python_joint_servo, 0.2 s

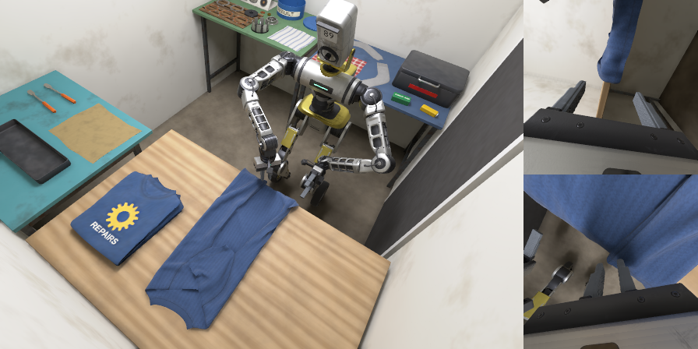R joints 91 9 -103 67 96 -72 7, 530 -5 808, 7 8 -99, 77 -63 0, 24. L joints 55 42 -118 111 -50 -90 31, 454 170 765, 100 -1 0, 0 0 -100, 86. Torso joints 314. Base. Camera 1217 326 1841, -53 -28 -80, -55 83 8
right.servo_j([1.596, 0.156, -1.805, 1.172, 1.671, -1.265, 0.119])
right.gripper.move(0.024)
left.servo_j([0.964, 0.740, -2.051, 1.941, -0.870, -1.572, 0.546])
left.gripper.move(0.086)
torso.move(0.314)
base.move(0.000, 0.000, 0.000)

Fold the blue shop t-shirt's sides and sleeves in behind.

right.servo_j([1.601, 0.157, -1.803, 1.192, 1.669, -1.266, 0.138])
